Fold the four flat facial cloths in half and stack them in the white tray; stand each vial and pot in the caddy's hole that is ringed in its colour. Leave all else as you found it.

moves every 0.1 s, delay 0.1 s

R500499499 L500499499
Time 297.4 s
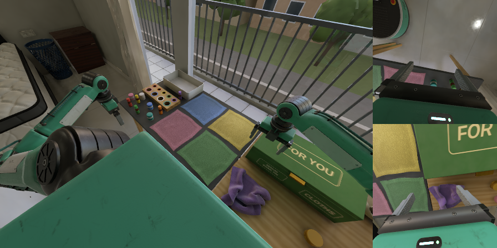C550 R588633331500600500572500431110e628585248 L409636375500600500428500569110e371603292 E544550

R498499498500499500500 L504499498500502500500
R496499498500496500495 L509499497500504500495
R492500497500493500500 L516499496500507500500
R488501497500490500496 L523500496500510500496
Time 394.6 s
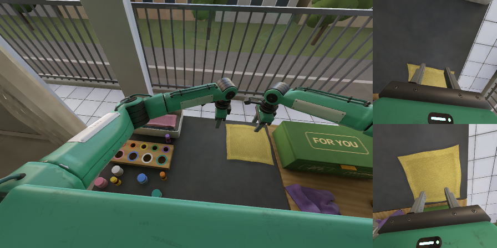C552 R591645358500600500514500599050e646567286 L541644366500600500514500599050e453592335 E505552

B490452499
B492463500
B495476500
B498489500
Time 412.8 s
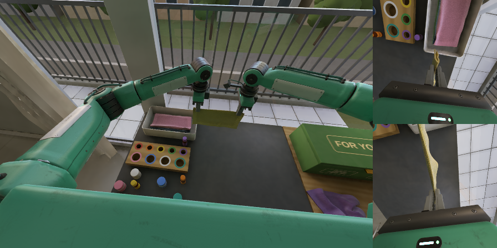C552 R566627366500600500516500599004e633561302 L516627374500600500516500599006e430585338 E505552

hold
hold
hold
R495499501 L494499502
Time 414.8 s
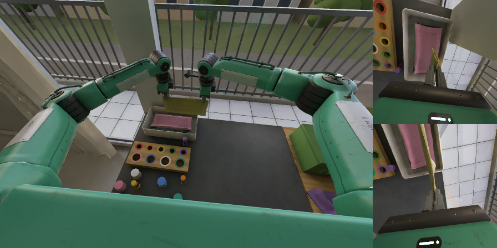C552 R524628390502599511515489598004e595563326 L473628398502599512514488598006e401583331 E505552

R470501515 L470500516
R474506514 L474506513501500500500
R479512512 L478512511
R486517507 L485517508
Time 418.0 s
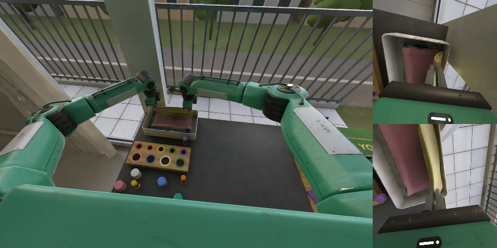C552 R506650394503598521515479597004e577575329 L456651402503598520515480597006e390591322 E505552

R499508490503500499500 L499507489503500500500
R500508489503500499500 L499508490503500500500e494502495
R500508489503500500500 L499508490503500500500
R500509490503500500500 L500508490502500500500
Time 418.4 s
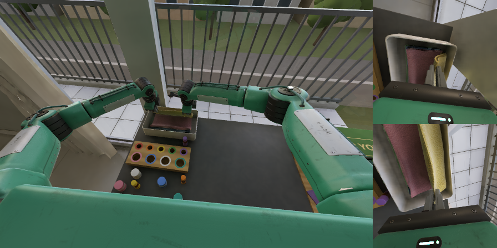C552 R505654390504597524515476596004e579576328 L455654397504597524514475596006e386593319 E505552

R500509490503500499500 L500509489502500500500
R499508490503500499500 L499508490503500500500
R499508490503500500500 L499508490503500499500
R499508490503500500500e501503499 L499508489503500499500
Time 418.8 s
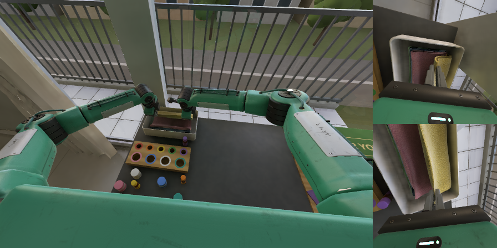C552 R505658386505596528514472595004e580578327 L454659393504596528514472595006e383594316 E505552

R499508489503500500500e501502499 L499507489
R499506488503500500500 L499506489502500500500
R500506488503500500500 L499506488503500500500
R500506488503500499500 L499505487503500500500
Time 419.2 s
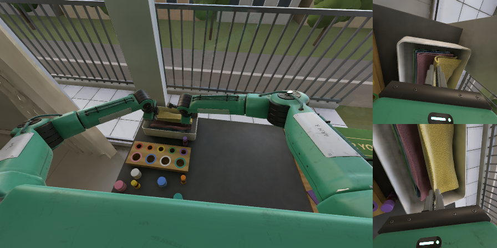C552 R504662382505595531514468594004e581579327 L454662389506595531514469594006e380596313 E505552

R499505487503500499500 L499505487503500500500
R499504488503500500500 L499505488503500500500
R500503489502500500500 L499504489
R500503491502500500500 L499503490502499500500
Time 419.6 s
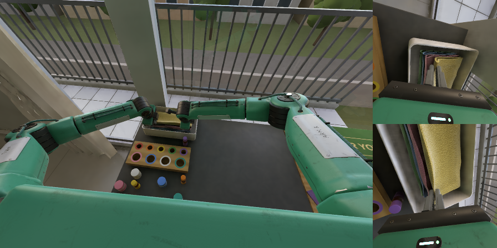C552 R503665377505593535514464592004e582581327 L453665384506593535514464592006e377598309 E505552

R500503493 L499502493
R500502495501500499500 L500501495501500500500
R501500497501500499500
R501499498
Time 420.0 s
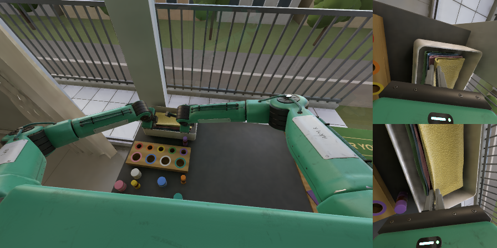C552 R503666374506593537514463592004e582582326 L453666381506593537513462592006e375598307 E505552

hold
hold
R501499499500500500513 L500499499500500500511
hold
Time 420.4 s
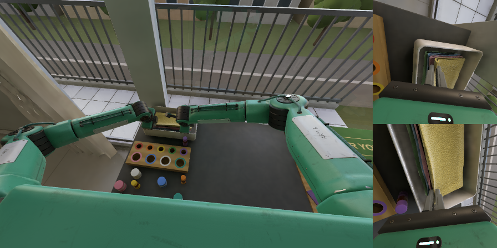C552 R503666374506593537514462592004e582582326 L453667381506593537513462592006e375598307 E505552

hold
hold
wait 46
R500499499500500501508 L501499499500500500508
hold
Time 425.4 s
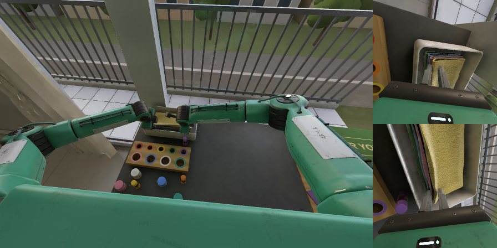C552 R503666374506593537514462592017e582582326 L452667381506593537513462592017e375598307 E505552

R501499499
hold
hold
R501498497 L500497497
R500497495 L500496495
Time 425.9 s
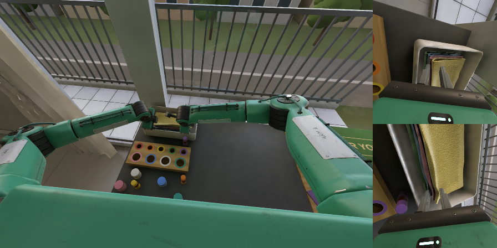C552 R503666374505593537514463592025e582582326 L453667381506593537513462592025e375599307 E505552

R500495493 L500494493
R500492492 L500493491
R500490491 L499491491
R500489490 L500489490
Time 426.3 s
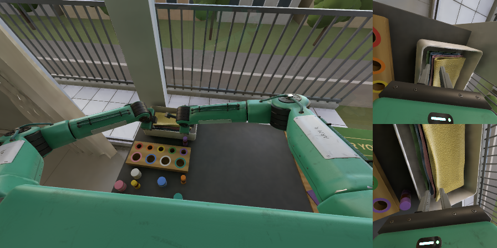C552 R503664371505593537514463592025e583582326 L452665379506593537513462592025e373598306 E505552

R499486489e501491502 L500485490
R499483489500500500507 L500482489500500500507
R500478488 L499478488
R500475488500500500513 L499475488500500501510
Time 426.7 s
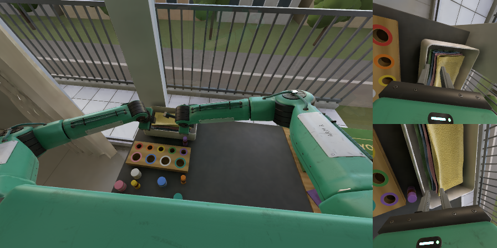C552 R502659367505593537514462592029e585578327 L452659374506593537513462592032e371595304 E505552

R500474489 L499473489
R500477490500500499508 L500476490500500500508
R500481492 L500482492
R499487494 L500487494
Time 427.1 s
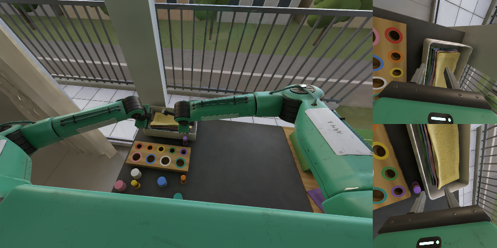C552 R502649363506593537514462592050e587573327 L451649370506593537513462592050e367591303 E505552

R500493497
R501497498 L501497498
hold
hold
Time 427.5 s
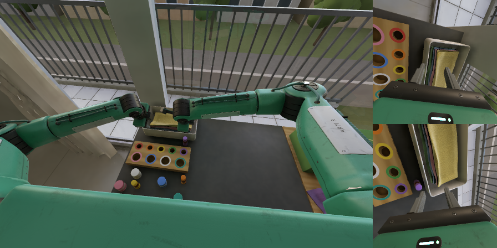C552 R501645361506593537513462592050e587571328 L451646369506593537513462592050e367590303 E505552

R501500499500503501500
R501501498499505502500
R501502496498508502500
R501503495498511502500e497504500
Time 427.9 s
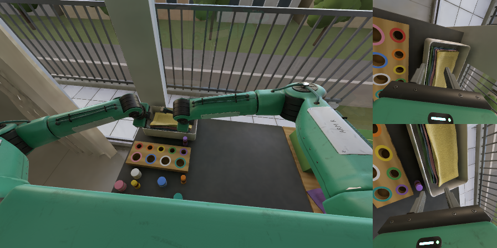C552 R501646361506593536519464591050e587572327 L451646369506593537513462592050e367590303 E505552

R500504495497513503500e496506500
R500504495496515504500e497509499
R501505494496517504500e499512498
R501505494496517504500e498511498
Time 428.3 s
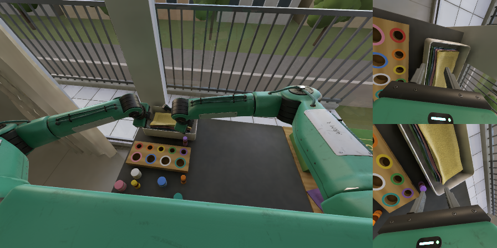C552 R501648359509595529540470587050e586575327 L451646369506593537513462592050e367590303 E505552

R501506494496517504500
R500505495497517504496
R500505494496517504500
R500505495496516504500
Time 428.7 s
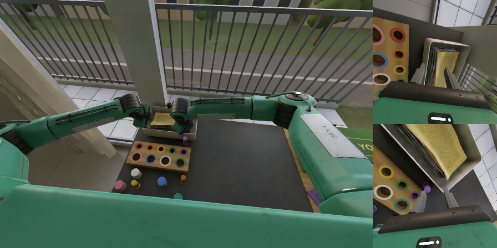C552 R501651357510597522562477575046e585580326 L451646369506593537513462592050e367590303 E505552

R501505496496516504500
R501506496496517504500
R500505496497517504500
R500506496497517504500e499508498
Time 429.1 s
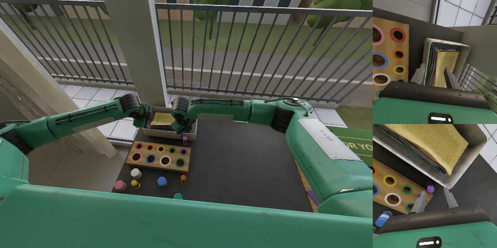C552 R501653356508599513580485558046e585585325 L451646369506593537513462592050e367590303 E505552

R500506497496517504500
R500506497496516504500
R500506497496516504500
R500505497496517504500
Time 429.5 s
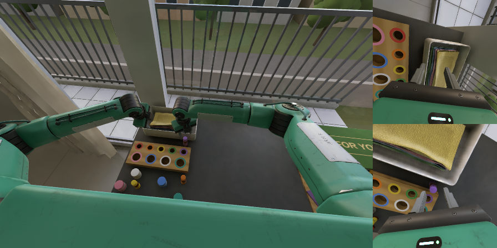C552 R501656354505600506593493537046e586589324 L451646369506593537513462592050e367590303 E505552

R500505497496516504500
R500506498497514504500
R500505499499509502500
R501504499500503501496
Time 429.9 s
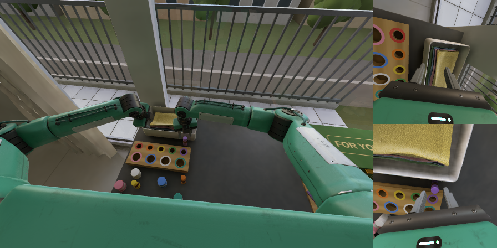C552 R500659354500600500599500515046e587593322 L451646369506593537513462592050e367590303 E505552

R501502499
R501501499
hold
hold
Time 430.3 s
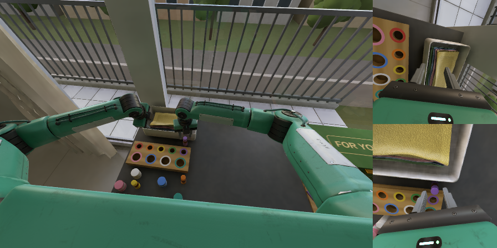C552 R500660354500600500599500514042e587595321 L451646369506593537513462592050e367590303 E505552

R500505499
R500511498
R501514498
R501514499
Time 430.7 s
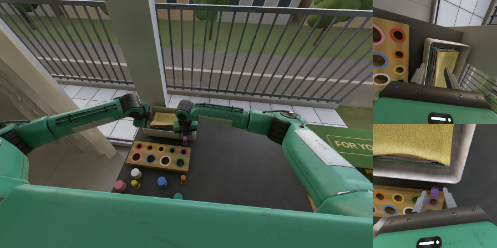C552 R500663354500600500599500515042e586596321 L451646369506593537513462592050e367590303 E505552

R500512499
R500509499500500500500
hold
R501501499
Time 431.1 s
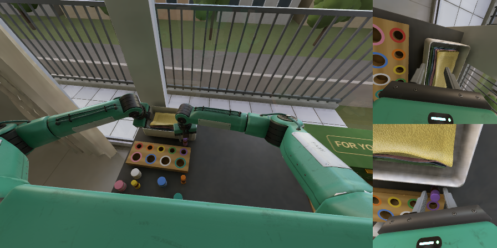C552 R500669354500600500599500514042e586599320 L451646369506593537513462592050e367590303 E505552

R501499499500500500496
hold
R501499499500500500496
hold
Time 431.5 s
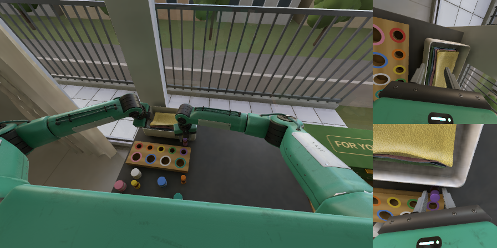C552 R500669354500600500599500514034e585599319 L451646369506593537513462592050e367590303 E505552

R500499499500500500496
hold
R501499499500500500496
hold
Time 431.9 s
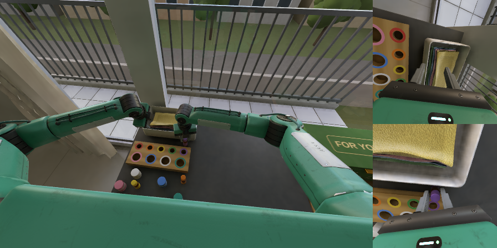C552 R500669354500600500599500514026e585599320 L451646369506593537513462592050e367590303 E505552

R501499499501500500496
hold
R501499499500500500496
hold
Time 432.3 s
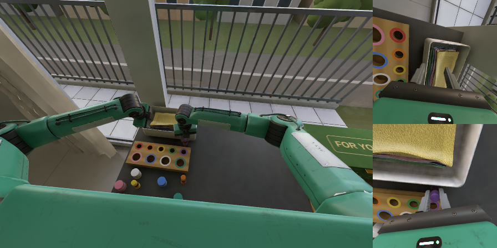C552 R500669354500600501599500515022e585599319 L451646369506593537513462592050e367590303 E505552

R500499499500500500496
R500499499500500500505
hold
hold
R501496499e500496502
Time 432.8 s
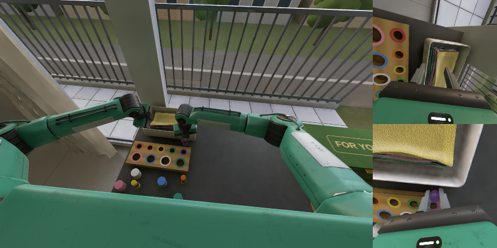C552 R500669354501600500599499514022e585599320 L451646369506593537513462592050e367590303 E505552

R501493499e501494502
R501490500
R501488499
R501484498
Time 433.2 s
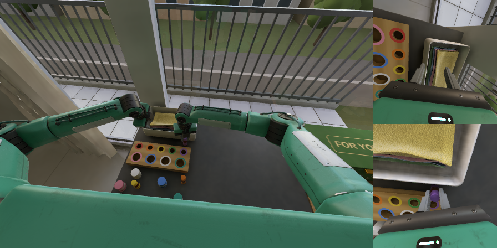C552 R500667354500600500599499514022e586597320 L451646369506593537513462592050e367590303 E505552

R500482497
R500484493
R499488488
R499492484
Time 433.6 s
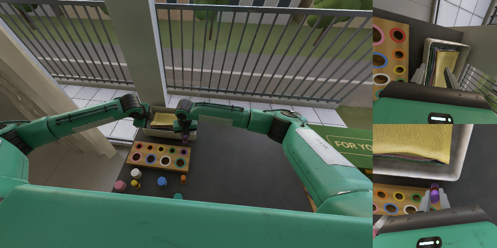C552 R500660352500600500599500514022e587595321 L451646369506593537513462592050e367590303 E505552

R499496482
R499499481
R499500481
R499501483e502502499
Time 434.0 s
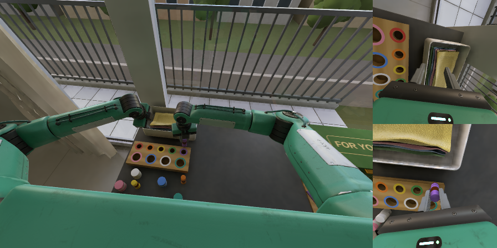C552 R499658345500600500599499514022e588595320 L451646369506593537513462592050e367590303 E505552

R499502485e502500500
R499503489e501502499
R500504492
R500505495
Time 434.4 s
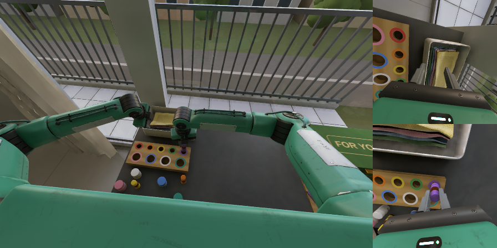C552 R498659339500600500599500514022e589596320 L451646369506593537513462592050e367590303 E505552

R500504498
hold
hold
R501499499
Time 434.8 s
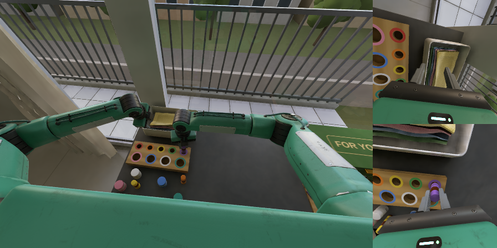C552 R498661338501600500599499514022e588597320 L451646369506593537513462592050e367590303 E505552

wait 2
R501500499
hold
R501501499
R501502499
R501503499
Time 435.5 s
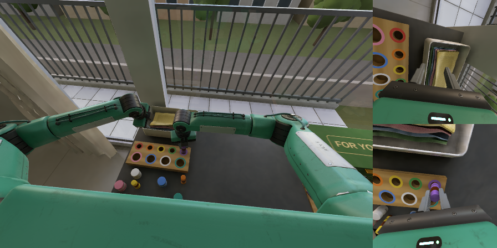C552 R498662338500600500599499514022e588597319 L451646369506593537513462592050e367590303 E505552

R501503499
R500504498
R500504498
R501504499
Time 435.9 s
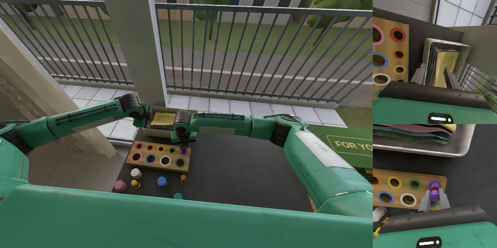C552 R498664338501600500599499514022e588598319 L451646369506593537513462592050e367590303 E505552

R501504500
R501504499
R500504499
R501505499
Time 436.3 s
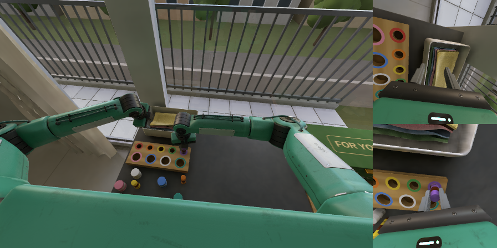C552 R498666338501600500599499515022e588599318 L451646369506593537513462592050e367590303 E505552

R501504499
R501504499
hold
hold
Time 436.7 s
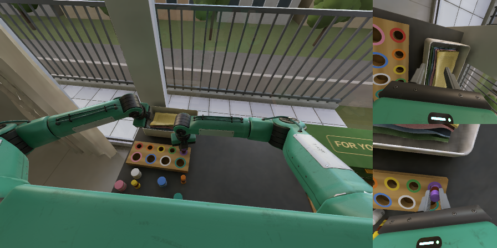C552 R498667338501600500599499515022e588600319 L451646369506593537513462592050e367590303 E505552

R501502499
R501500499500500501515
hold
hold
hold
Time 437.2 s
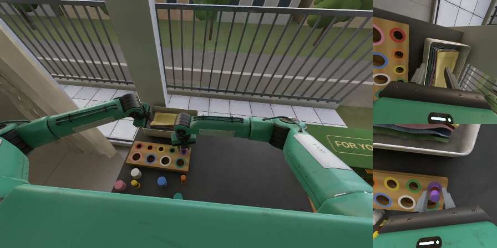C552 R498667338500600500599500514037e588600318 L451646369506593537513462592050e367590303 E505552

R501498499
R501496500
R501492500
R501488499
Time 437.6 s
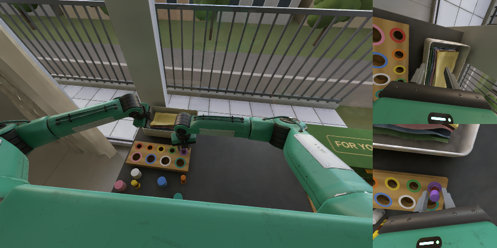C552 R498666338500600500599500515037e588600318 L451646369506593537513462592050e367590303 E505552

R500485499
R500480499
R501476498
R501481499e501489505
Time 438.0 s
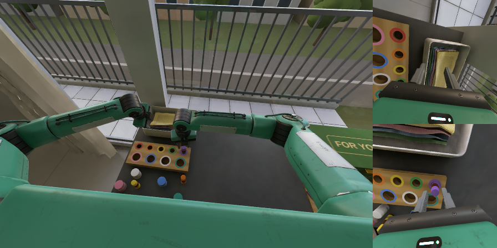C552 R498659338500600500599500515037e589598319 L451646369506593537513462592050e367590303 E505552

R501489499
R501495499
hold
hold
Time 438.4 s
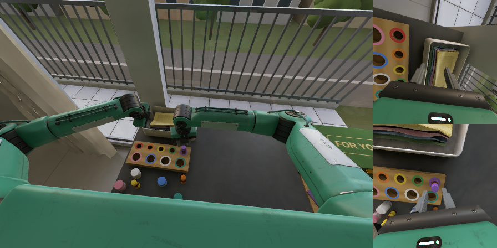C552 R498654338500600500599500514037e589594321 L451645369506593537513462592050e367590303 E505552

hold
hold
hold
R500500499
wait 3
B496500500
B484499501
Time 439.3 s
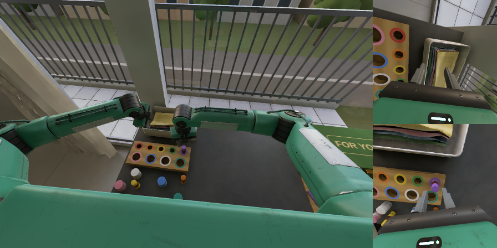C552 R498655338500600500599500514037e589594321 L451645369506593537513462592050e367590303 E505552

B468497501
B456495501
B450494500
B452495500
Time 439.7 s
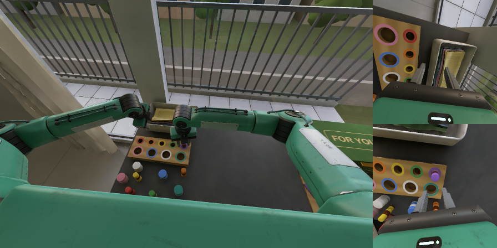C552 R498655337500600500599500515037e590594319 L451645367506593537513462592050e366590301 E505552

B460496501
B474497501
hold
hold
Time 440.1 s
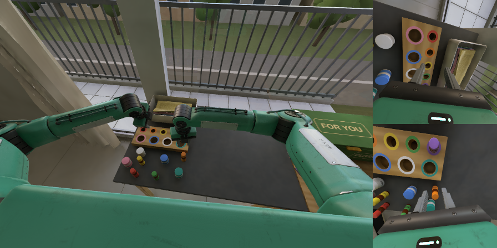C552 R498654339500600500599500515037e589594322 L451645370506592538513462592050e367590305 E505552

hold
hold
hold
hold
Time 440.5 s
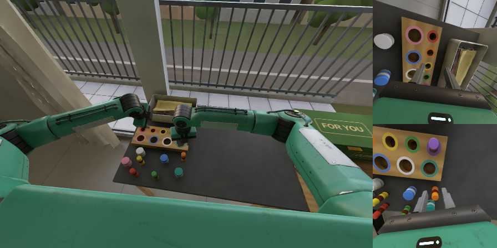C552 R498655338500600500599500514037e589594320 L451646368506593537513463592050e367590302 E505552

hold
hold
hold
hold
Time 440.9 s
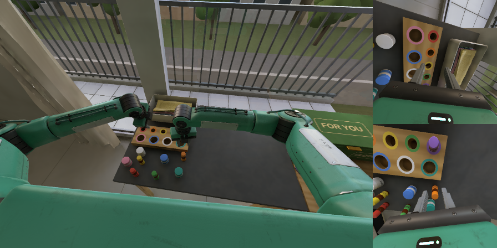C552 R498655338500600500599500514037e589594321 L451645369506593537513462592050e367590303 E505552

R500499493
R498500488
R497501481
R495501475500500500511
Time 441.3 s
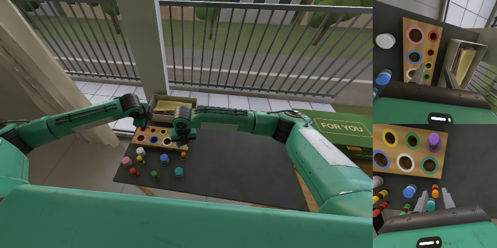C552 R498655336500600500599500515037e589595320 L451645369506593537513462592050e367590303 E505552

R494501468
R493501464
R493502462
R493504463500500500510e492509498
